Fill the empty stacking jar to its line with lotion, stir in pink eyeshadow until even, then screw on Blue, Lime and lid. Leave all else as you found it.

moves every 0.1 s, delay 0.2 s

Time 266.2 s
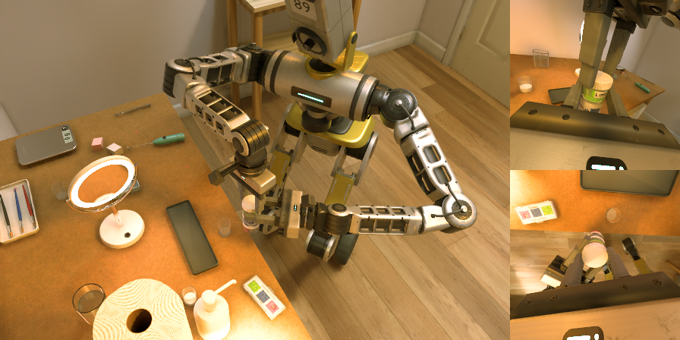C548 R497706409501600500458501591044e455657468 L493710409401499515515499599040e619713407

R499500500501554501500
R499500500501554501500
R499501500501555500500
R499500500501555500500e506489503
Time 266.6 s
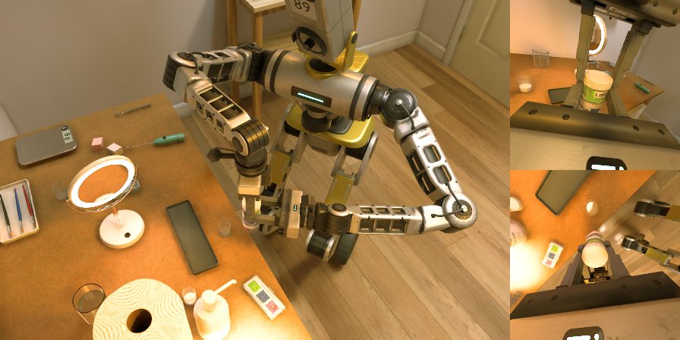C548 R497706409500600499528501596044e456653469 L493710409401499515515499599040e620713407

R499500501501554500500
R500500501501554500500
R500500500502555500500
R500500500501555500500
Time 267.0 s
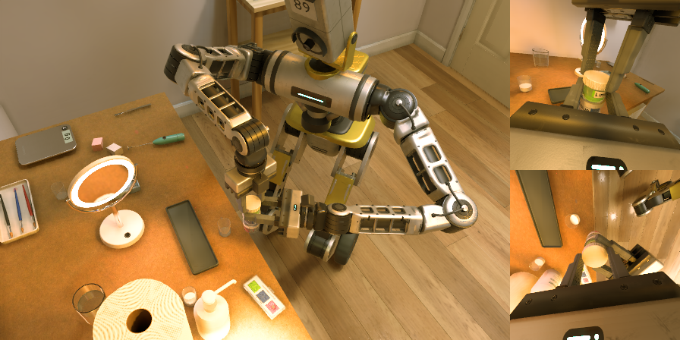C548 R497706409500600499590500544044e458648470 L493710409401500515515499599040e620712406

R500500500501554500500e508488504
R499500501501554500500
R500499500500554500500 L500499500
R500500500500554500500
